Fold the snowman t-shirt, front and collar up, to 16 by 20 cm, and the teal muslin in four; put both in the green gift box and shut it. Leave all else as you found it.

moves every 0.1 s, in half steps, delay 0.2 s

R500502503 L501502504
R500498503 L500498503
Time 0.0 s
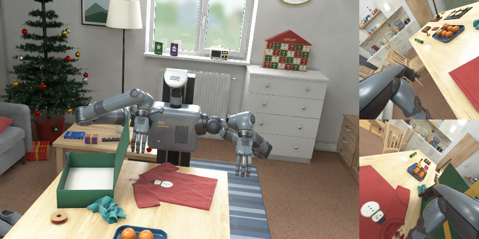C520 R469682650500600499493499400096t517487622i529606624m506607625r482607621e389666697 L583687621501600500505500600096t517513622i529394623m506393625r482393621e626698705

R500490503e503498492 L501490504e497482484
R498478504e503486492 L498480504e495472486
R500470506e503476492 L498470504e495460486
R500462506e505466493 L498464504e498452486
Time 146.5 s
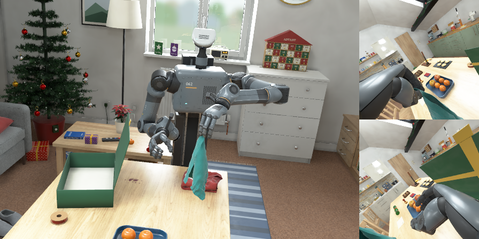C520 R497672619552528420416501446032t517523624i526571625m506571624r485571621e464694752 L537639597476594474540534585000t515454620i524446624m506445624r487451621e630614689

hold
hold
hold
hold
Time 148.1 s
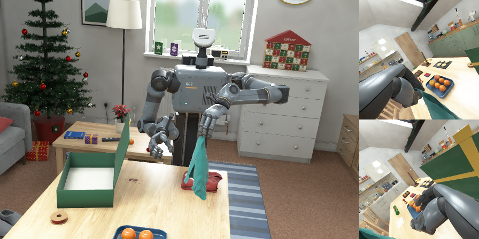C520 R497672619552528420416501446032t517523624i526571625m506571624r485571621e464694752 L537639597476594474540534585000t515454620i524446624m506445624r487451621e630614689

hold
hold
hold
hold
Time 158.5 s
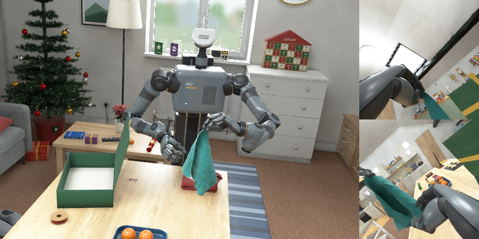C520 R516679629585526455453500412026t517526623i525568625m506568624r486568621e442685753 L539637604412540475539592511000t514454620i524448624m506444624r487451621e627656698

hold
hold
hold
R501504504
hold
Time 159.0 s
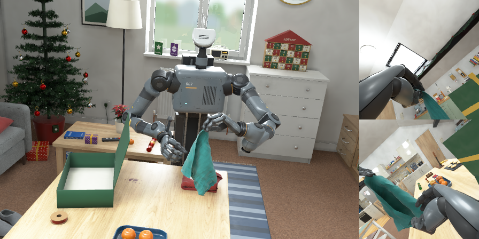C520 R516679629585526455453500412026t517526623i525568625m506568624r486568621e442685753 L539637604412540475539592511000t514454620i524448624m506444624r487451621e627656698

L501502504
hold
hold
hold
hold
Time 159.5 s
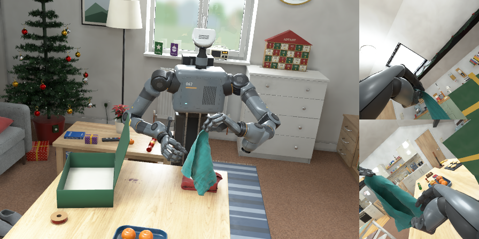C520 R516679629585526455453500412026t517526623i525568625m506568624r486568621e443685753 L539637604412540475539592511000t514454620i524448624m506444624r487451621e627656698

hold
hold
hold
hold
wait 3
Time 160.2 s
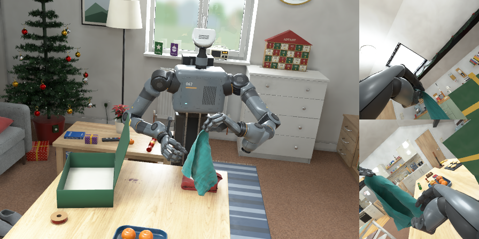C520 R516679629585526455453500412026t517526623i525568625m506568624r486568621e443685753 L539637604412540475539591511000t514454620i524448624m506444624r487451621e627656698

hold
R506504500r500501500
R512506495t500499500
R517506492
R519506491i500501500m500501500r500501500
R519508491
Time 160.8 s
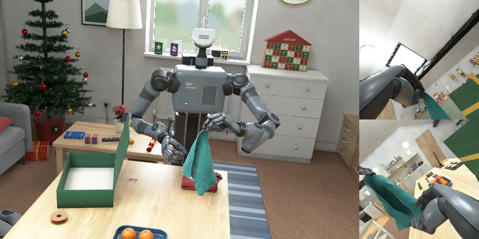C520 R518679628585526455453500412027t517525623i525568625m506568624r485569621e445687751 L539637604412540475539591511000t514454620i524448624m506444624r487451621e627656698

R520510490
R525510489
R526510490
R526508490
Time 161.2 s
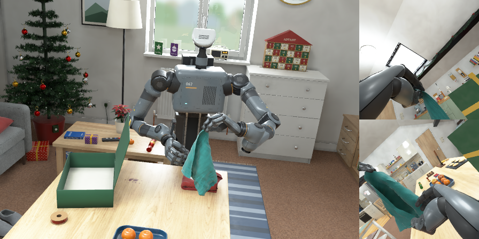C520 R522681625585526455453500412028t517525623i526569625m506569624r485570621e449689747 L539637604412540475539591511000t514454620i524448624m506444624r487451621e627656698

R526510490
R526510490e517506450
R523510490e515504451
R522506491e521504457
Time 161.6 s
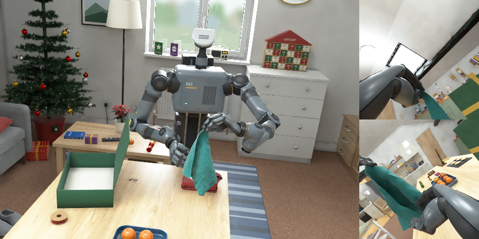C520 R529683622585526455453500412028t517525623i526569625m506569624r485570621e453691743 L539637604412540475539591511000t514454620i524448624m506444624r487451621e627657698

R520508495e523506463 Le471496480
R519508497e520506463
R514506498e518504466
R507504499e512500468
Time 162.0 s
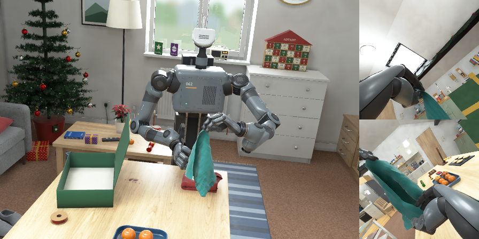C520 R533684620585526455453500412028t517525623i526569625m506569624r485570621e457693741 L539637604412540475539592511000t514454620i524448624m506444624r487451621e626657698

Re507498472
hold
hold
hold
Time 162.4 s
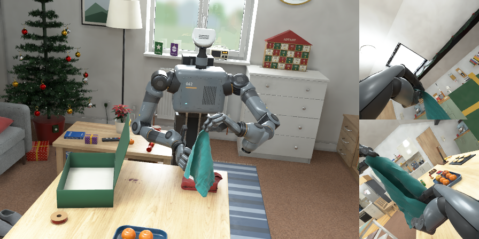C520 R534684619585526455453500412028t517525623i526569625m506569624r485570621e458693740 L539637604412540475539591511000t514454620i524448624m506444624r487451621e626657698

hold
hold
hold
hold
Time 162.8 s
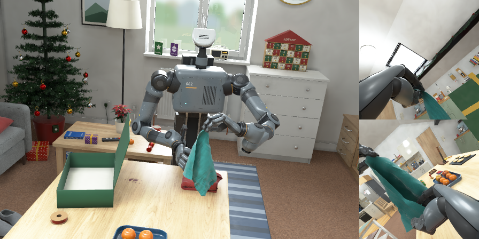C520 R534684619585526455453500412028t517525623i526569625m506569624r485570621e458693740 L539637604412540475539592511000t514454620i524448624m506444624r487451621e626657698

hold
hold
hold
hold
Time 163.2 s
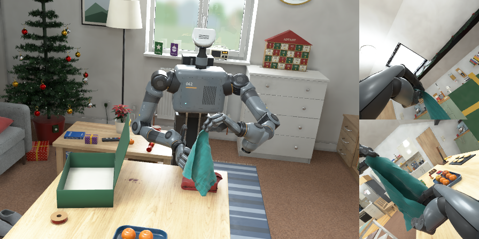C520 R534684619585526455453500412028t517525623i526569625m506569624r485570621e458693740 L539637604412540475539592511000t514454620i524448624m506444624r487451621e626657698

hold
hold
hold
hold
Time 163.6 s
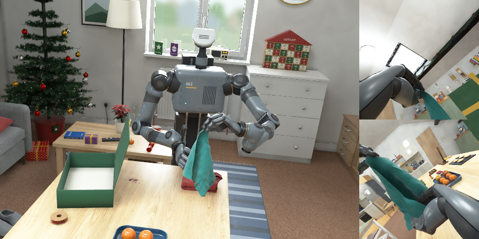C520 R534684619585526455453500412028t517525623i526569625m506569624r485570621e458693740 L539637604412540475539592511000t514454620i524448624m506444624r487451621e626657698

hold
hold
hold
hold
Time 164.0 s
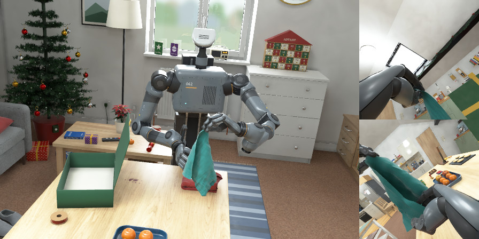C520 R534684619585526455453500412028t517525623i526569625m506569624r485570621e458693740 L539637604412540475539592511000t514454620i524448624m506444624r487451621e626657698

hold
hold
hold
hold
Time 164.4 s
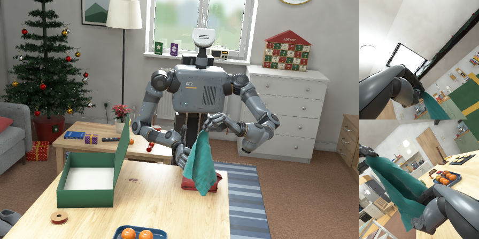C520 R534684619585526455453500412028t517525623i526569625m506569624r485570621e458693740 L539637604412540475539592511000t514454620i524448624m506444624r487451621e626657698

hold
hold
Ri500499500m500499500r500498500
Rt500502500i500498500r501494500
R500502503t500500501i500499500r500497500
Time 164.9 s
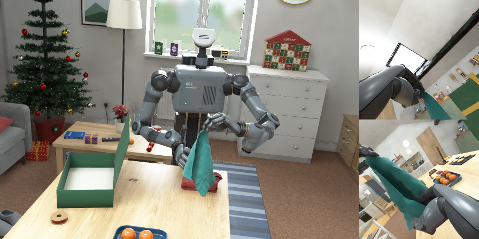C520 R534684619585526455453500412028t517525623i526569625m506569624r485569621e458693740 L539637604412540475539592511000t514454620i524448624m506444624r487451621e626657698

Rt500501500i500499500r500497500
R500502500t500509498i500495499m500497499r500497500
Rt500503500i500497500m500497500r500500499
Rt500506499i500497499m500499500r500498500
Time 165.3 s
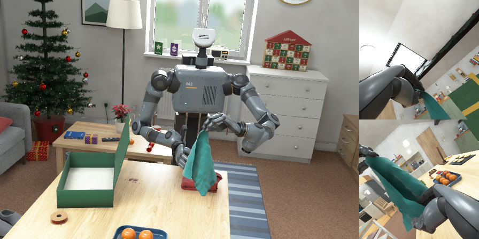C520 R534684619585526455453500412024t517527623i525567625m506568624r486565621e458693740 L539637604412540475539592511000t514454620i524448624m506444624r487451621e626657698

Rt500497501i500501501r500501500
Rt500498500i500500501m500499500r500499500
Rt500499500i500501500m500499500r500497500
Rt500506499i500497499m500498500
Rt500501501i500498500m500498501r500501500
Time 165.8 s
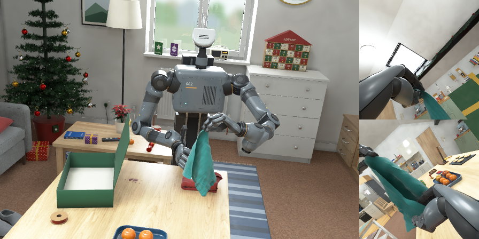C520 R534684618585526455453500412020t517529623i525565625m506566624r486564621e458693740 L539637604412540475539592511000t514454620i524448624m506444624r487451621e626657698

Rt500503500i500497500m500499500r500498500
Rt500498501i500501500r500499500
Rt500501500i500499500m500498500r500499500
R500502503t500502500i500499500m500499500r500497500
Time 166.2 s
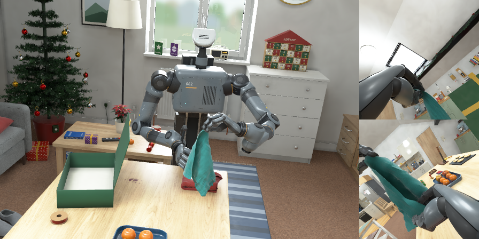C520 R534684618585526455453500412015t517532623i525563624m506564624r486561621e458693740 L539637604412540475539592511000t514454620i524448624m506444624r487451621e626657698

Rt500501500i500501500r500499500
Rt500502500i500499500m500499500r500498500
Rt500501500r500500499
R501502501i500499500r500498500
R500502500t500507498i500497499m500498499r500498500
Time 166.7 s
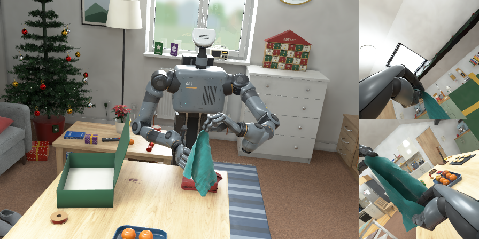C520 R534684618585526455453500412012t517533624i525562625m506562625r486559621e458693740 L539637604412540475539592511000t514454620i524448624m506444624r487451621e626657698

Rt500501500i500497500m500497500r500501500
Rt500503499i500498500m500499500r500499500
Rt501507498i500496499m500498499r500498500
Rt501511497i500494498m500497499r500497500
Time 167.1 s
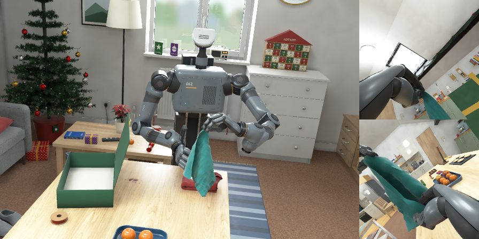C520 R534684618585526455453500412007t517537623i525559624m506560624r486558621e458693739 L539637604412540475539592511000t514454620i524448624m506444624r487451621e626657698

Rt500498501i500498500m500497500r500501500
Rt500499500i500499500m500499500r500498500
Rt501508497i500494498m500497499
Rt501515494i499492497m500496498r500497500
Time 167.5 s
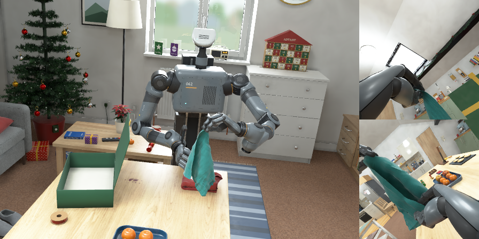C520 R534684618585526455453500412001t517540622i524557624m506558624r487557621e458693739 L539637604412540475539592511000t514454620i524448624m506444624r487451621e626657698

R500500503t503522490i499487495m500494497
Rt503523489i499486494m500494497
R500502503t503523489r500499500
Ri499485494m500493498
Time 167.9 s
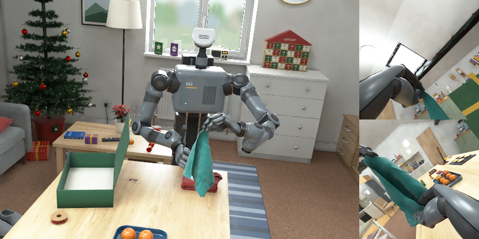C520 R534684618585526455453500412000t517542622i524556624m506557623r487554621e458693739 L539637604412540475539592511000t514454620i524448624m506444624r487451621e626657698

R500502503t503523488m500493497
Rm500492497r500499500
Rt503524488
Rr500499500
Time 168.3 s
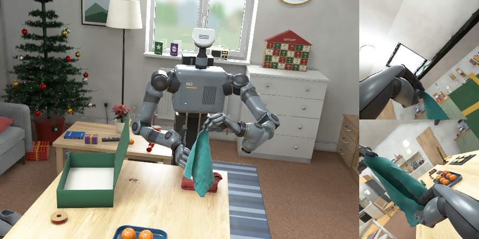C520 R534684618585526455453500412000t517544621i524556624m506556624r487553621e458693739 L539637604412540475539592511000t514454620i524448624m506444624r487451621e626657698

Ri499484493
Rm500492497r500499500
hold
hold
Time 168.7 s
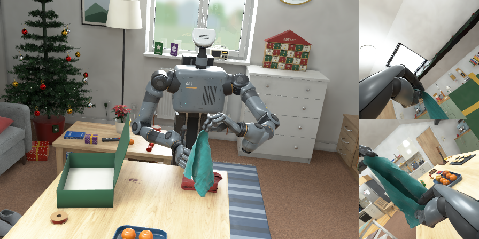C520 R534684618585526455453500412000t517544621i524556624m506556624r487552621e458693739 L539637604412540475539592511000t514454620i524448624m506444624r487451621e626657698

Rm500492496
hold
R497500503501508501500 L501502504501496499500
R491496502503520500500 L504504504503488497500
R489494502503526500500 L507504505503484497500
R489494502504528502500e559512491 L510504505503482497500
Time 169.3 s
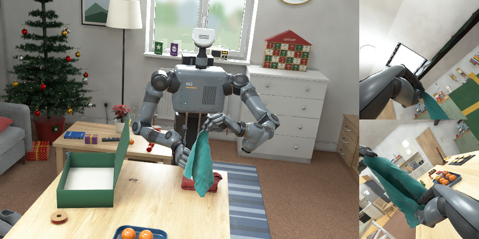C520 R533684617583527451449500414000t517544621i524556624m506556624r487552621e463694741 L539638604413541473539591513000t514454620i524447624m506444624r487451621e628658699

R487494501504530502500e542508478 L508506503503480497500
R486494499506532500500e533504468 L507508502504480499500
R486494499504534502500e529502461 L507508502506480497500
R487492498504534502500e525500453 L510506502504478496500t506478489
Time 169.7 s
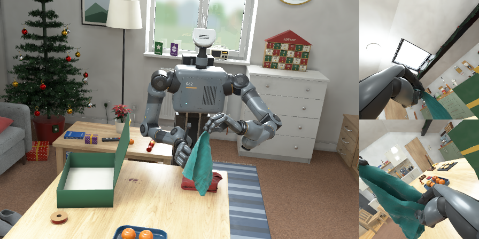C520 R530683616570529435432503427000t517544621i524556624m506556624r487552621e472696743 L541639604418544462539590521000t514454620i524447624m506444624r487451621e631660704

R487492498504532502500e520498447 L510506502504478496500
R485490498504532502500e519496443 L508508503506478497500
R485490498504532502500e518494439 L508508503507476496500
R486490496504530504500e518490436 L507508502507476496500
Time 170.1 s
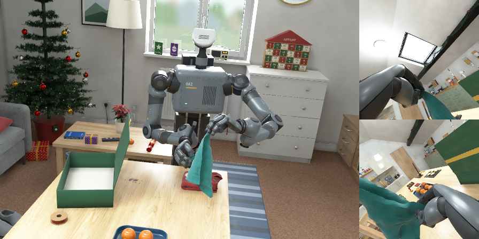C520 R526680615551532421415504447000t517544621i524556624m506556624r487552621e475696737 L544640603427547451537588531000t514454620i524447624m506445624r487451621e635661708

R486488496504526504500e515488436 L508510500507478496500
R486490496504524504500t504523489e512488436 L510510502507480496500
R485490495504520504500e510486440 L510510502507480496500
R486488494504516504500e510486448 L508508500507480496500
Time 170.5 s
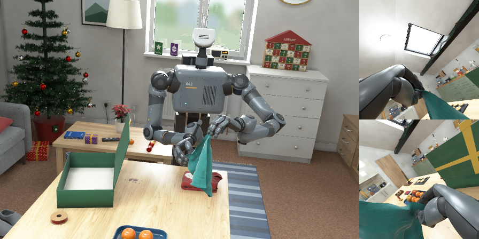C520 R522678613530536412405503469000t517544621i524556624m506556624r487552621e476694728 L546643602438553442532584543000t514454620i524447624m506445624r487451621e639658710

R488488495503510506500e506486452 L506508500509482498500
R488488495503504506500r500499500e500488457 L507510502510484496500
R488488495504500507500e499488463 L507510502510486496500
R488486495504500507500i499483493e500488467 L507508502510486496500
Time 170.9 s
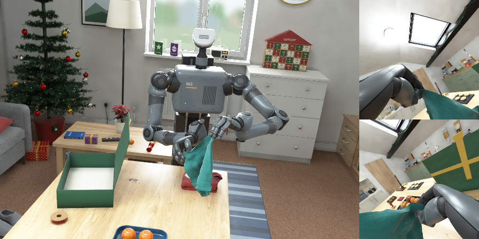C520 R519675611522539410403500477000t517544621i524556624m506556624r487552621e475693721 L548645601447557438527581551000t514454620i524447624m506445624r487451621e642653709

R488486495504498510500 L507510502511486498500
R488486495505496512500 L507510502510486499500
R490488495506494513500t504524488m500491496 L507512502510486496500
R490488495506494516500 L507510502510486496500
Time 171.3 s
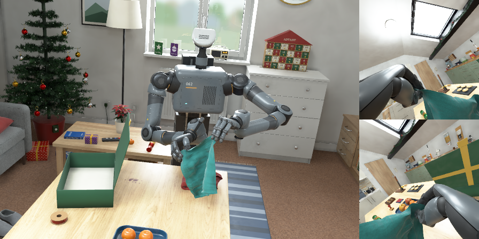C520 R516672610520543412403494476000t516544621i524555624m506556624r487551621e474691718 L550647601455563437523576560000t514454620i524447624m506445624r487451621e645646708

R490486495506492519500 L508510500511488498500
R490486495507490520500 L507512502511488498500e487480477
R490486495509488522500 L506510500511488498500e487480477
R490486495509486522500 L506510500511488498500e487480477
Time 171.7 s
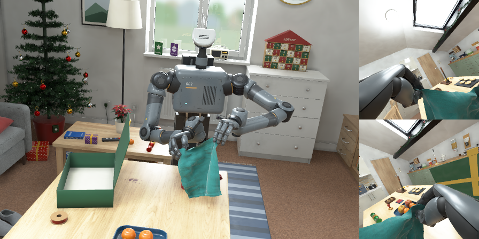C520 R514669608518550416406484470000t516544621i524555624m506556624r487551621e471690715 L552649600462569439518571568000t514454620i524447624m506445624r487451621e645641706

R490486495509484522500 L507510502513488499500
R493486495509482525500 L505510503511490501500
R493488495510480526500 L504510502510490499500
R493488495511480525500 L504512502510490499500
